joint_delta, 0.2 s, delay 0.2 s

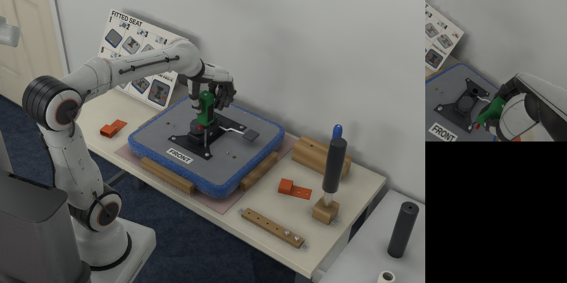R joints 17 -15 119 -8 43 -16, 539 -114 279, 2 0 -100, 97 -24 2, 35, tips 28 39 176, 30 96 178, 5 95 178, -18 89 173, -39 92 155. Torso joints 420. Base. Camera -749 -687 1298, 71 30 -64, 40 -92 0

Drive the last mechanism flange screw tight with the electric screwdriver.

R503501524500466517485t502533489i499479494m501490496r499501500l500500500 B500500500
